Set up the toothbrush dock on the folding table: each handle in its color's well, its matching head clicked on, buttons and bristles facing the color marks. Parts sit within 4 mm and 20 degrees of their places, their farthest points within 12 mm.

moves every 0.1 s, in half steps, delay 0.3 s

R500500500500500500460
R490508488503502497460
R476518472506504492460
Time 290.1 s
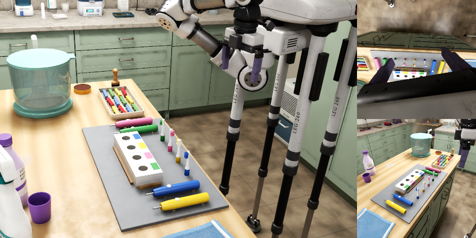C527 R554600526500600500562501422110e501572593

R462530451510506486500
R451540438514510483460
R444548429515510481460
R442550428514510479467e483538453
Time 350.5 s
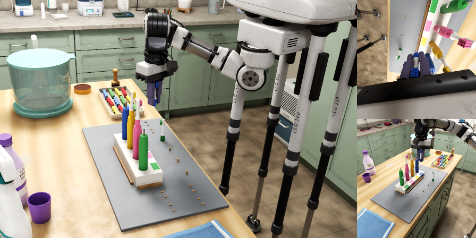C527 R491623519499600499439499420014e494590605

R445496517501422502500e502500506
R446500515502424499500e501498502
R452504509502434499500e501494497
R461506504501450502500e499500496
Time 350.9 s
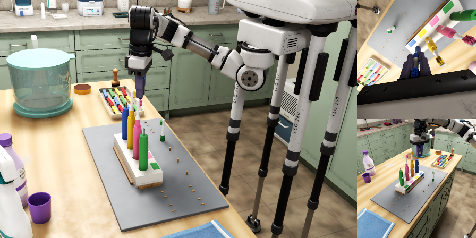C527 R480620524500600500492500400014e496589609

R477504501501472502500e499504496
R492502500500490500500
hold
hold
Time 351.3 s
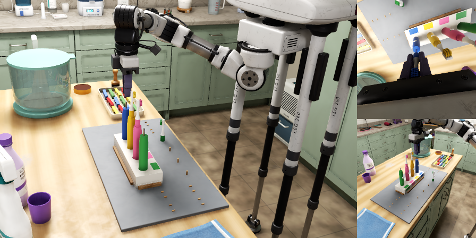C527 R471621525500600500534500406014e496589609

R502512499500500500500
R502526499502498499500
R502528499
R501524497
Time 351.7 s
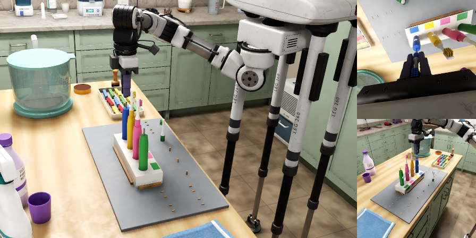C527 R470621525500600500536500407014e495589609

R500524500
R500526500
R500528500
R500528500
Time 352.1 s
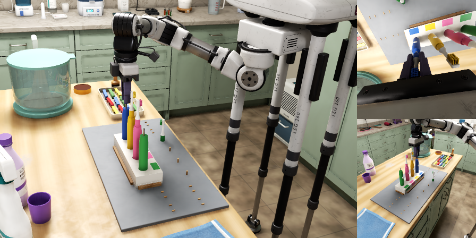C527 R471627525501600501537501407014e495592609

R500524500
R500520500
hold
R498518501
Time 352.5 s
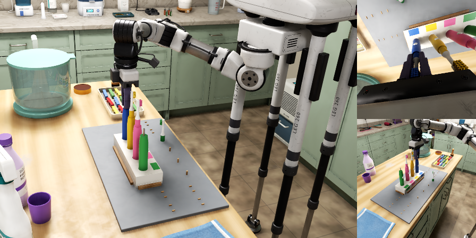C527 R471631525500600501537500407014e494594610

R498504501
R500492500
R500490500
hold
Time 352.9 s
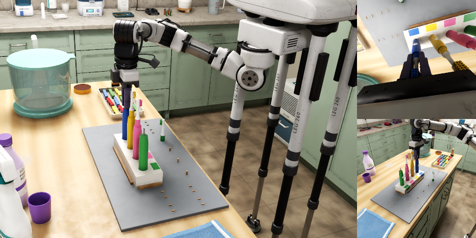C527 R471631525500600500537500407014e494594610

hold
R499498498
hold
R500504500
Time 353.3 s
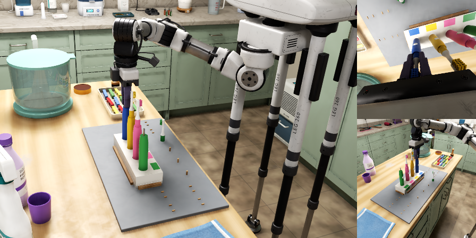C527 R471630525501600501537501407014e494594610

R500508500
R500508500
R500502500
hold
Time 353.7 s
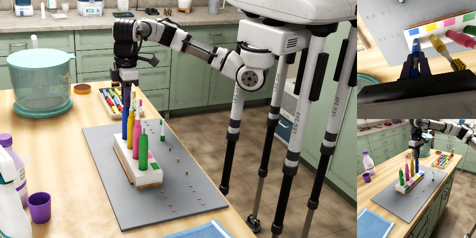C527 R471630525501600501537501407014e494594610

hold
R500500500500500500518
hold
hold
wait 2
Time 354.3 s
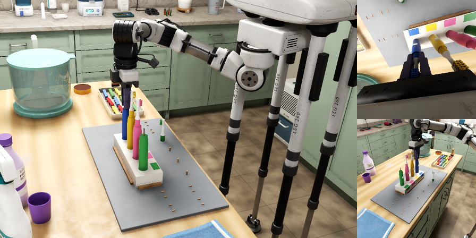C527 R471631525501600501537501407014e494594610

hold
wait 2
R519492509
R540486519500504500500
R561486529500514500500
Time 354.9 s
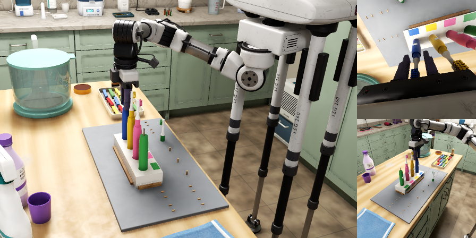C527 R471631525501600501537501407032e494594610

R575492537500526500500
R573512540499542498500
R563532541499556498500
R556550539500560500500e527492552
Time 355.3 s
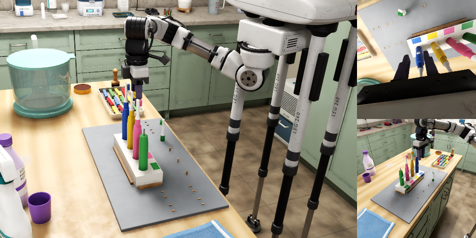C527 R480629530500600501531501405032e496593615

R553560536502556499500e525494547
R544558528499542498500e520504536
R534550521499528498500
R518528511499514498500
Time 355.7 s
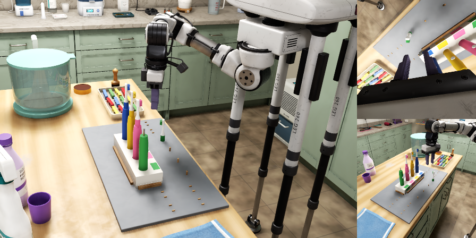C527 R494636538500600501492501400032e502591626

hold
R500500500500500500500
hold
R500502500
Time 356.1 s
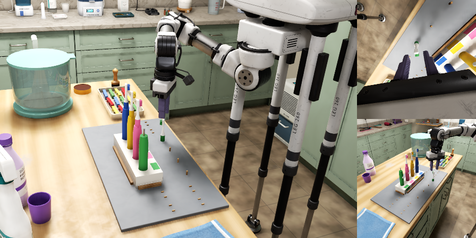C527 R500645542501600500474500403032e505592632

R500518500
R500538500
R498558501500502500500
R500570500
R500572500
R500564500
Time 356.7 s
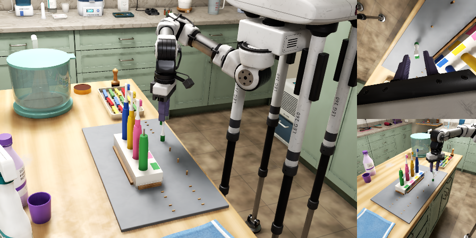C527 R500649542501600500474501403032e504594632

R500548500
R501532502
R500514500
R500504500
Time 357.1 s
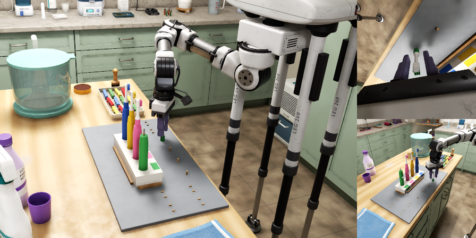C527 R499663542501600500473501404032e502600632

hold
hold
R500500500501500502468
hold
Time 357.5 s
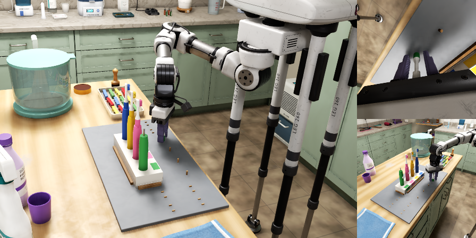C527 R500667542501600500473501404032e502602632

hold
hold
hold
hold
hold
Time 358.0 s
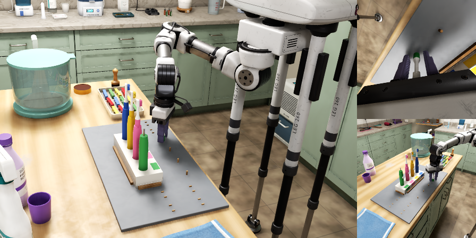C527 R500667542500600501473501404028e502602632

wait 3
R500482500
R500462500500504500500
R500438500499512498500
R499420496499520498500
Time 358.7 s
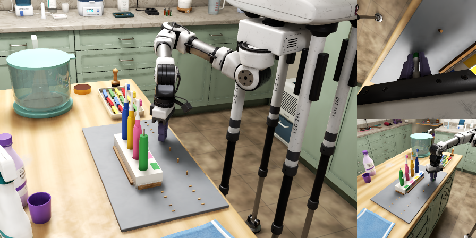C527 R500667542500600501473501404014e502602632

R499412484502538499500
R500416466502556499500
R499428450500566500500e487466452
R497440442500572500500e480478443
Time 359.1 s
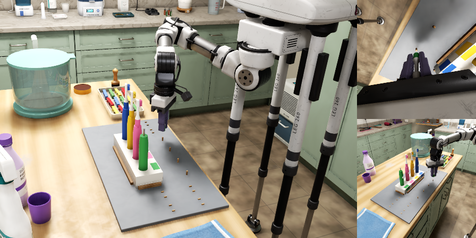C527 R499655542501600500465500406014e504596632

R495450437500576500500e475488434
R496454434500576500500e479484433
R495458432498576501500e481490433
R494460433498578501500e487484433
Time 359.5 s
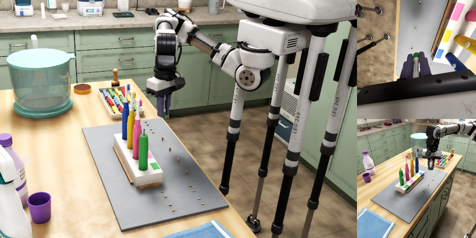C527 R499639532501600501427501431014e502587623

R493462431500578500500e486492429
R491464432500578500500e490488430
R491470432500576500500e490496430
R487472433501576502500e499488431
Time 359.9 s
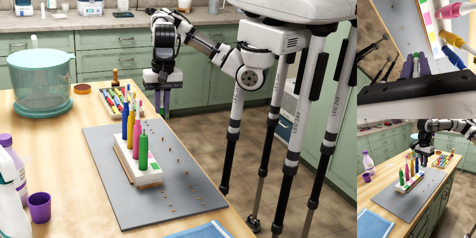C527 R498630518501600500402501481014e498584608

R485478431501578502500e502488432
R482482435499578503500e500496433
R478488436498578501500e503496436
R472496438500576500500
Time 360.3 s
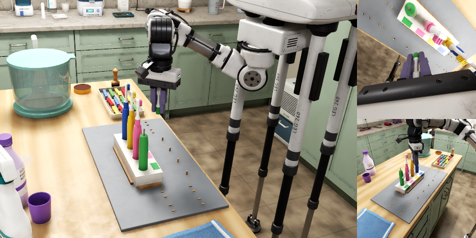C527 R496623503501600500407501537014e496582593

R472500446500564500500
R477506459501550502500
R487504479499528503500
R496502493498510501500
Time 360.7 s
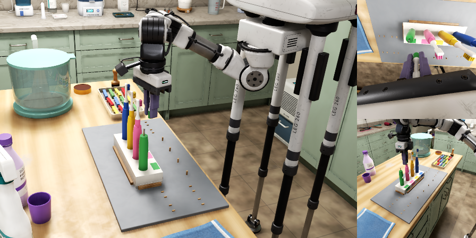C527 R491620490501600500442500582014e497580578

hold
hold
R501512502
R501524502
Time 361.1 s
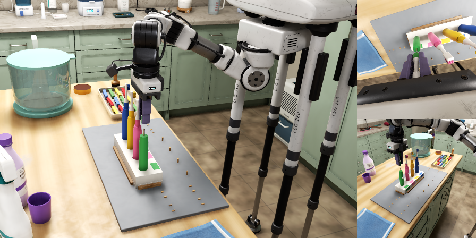C527 R488621484500600500463500593014e498579573

R501528502501500497500
R500524500
R500524500
R500526500
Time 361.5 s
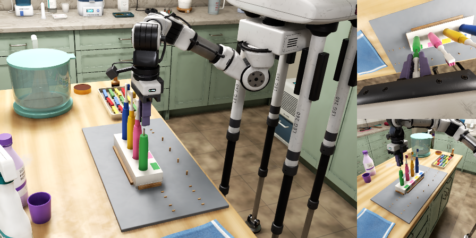C527 R488623484500600500463500593014e497580573

R500528500
R500528500
R500524500
R498520501500500500500
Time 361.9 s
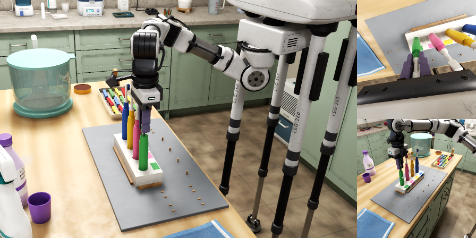C527 R488628484501600500463500593014e496583574

hold
R498516501
R500506500
R500494500
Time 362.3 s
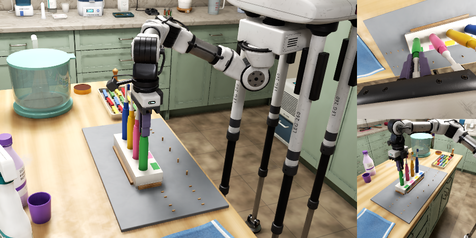C527 R488631484500600500463500593014e495584574

R500490500
hold
hold
hold
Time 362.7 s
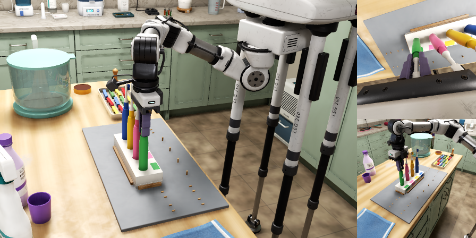C527 R488631484501600500463500593014e496583574

R500504500
R500508500
hold
hold
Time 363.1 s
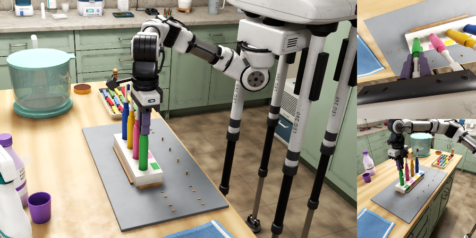C527 R488630484501600500463500593014e496583574

R500500500
hold
R500500500500500500518
hold
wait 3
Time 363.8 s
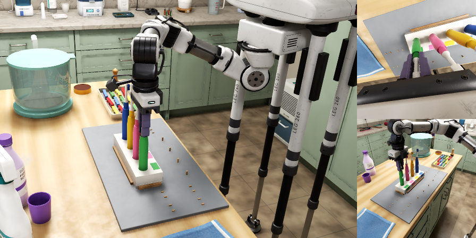C527 R488631484501600500463500593014e496584574

hold
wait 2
R521490508e499502509
R546478519e493512517
R568464529e497498524
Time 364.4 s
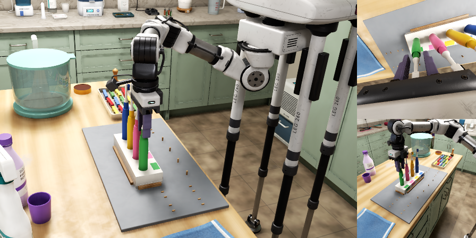C527 R488631484501600500463500593032e496584574

R578456534
R584448534
R584448534e508482518
R570454528e500500506
